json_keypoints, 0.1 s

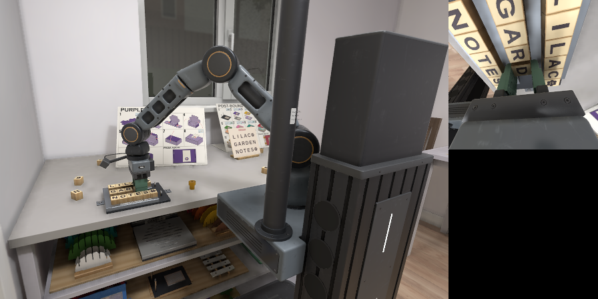R 352 397 774, -1 -1 -100, 100 1 -1, 28. Base. Camera -454 525 1119, 85 -47 -26, -48 -88 3
{"arm": {"points": [353.0, 398.8, 894.0, 328.2, 397.2, 774.1, 376.4, 397.6, 773.8]}, "base": [0.0, 0.0, 0.000]}

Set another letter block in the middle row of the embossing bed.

{"arm": {"points": [352.7, 403.1, 893.5, 330.4, 401.6, 773.7, 373.6, 401.9, 773.4]}}
